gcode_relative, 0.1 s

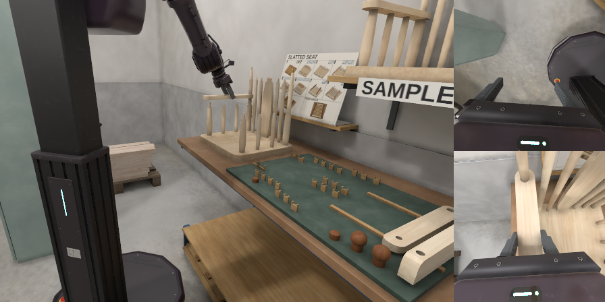R 667 -297 1005, 37 -38 -85, -73 -69 0, 45. L 188 269 758, -1 23 -97, -29 -93 -22, 110. Base. Camera -689 -571 1162, 93 19 -32, 21 -98 3

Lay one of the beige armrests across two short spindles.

T1 G91 G1 X-0.5 Y0.2 Z-2.6 A0.0 B0.0 C0.0 S35.5
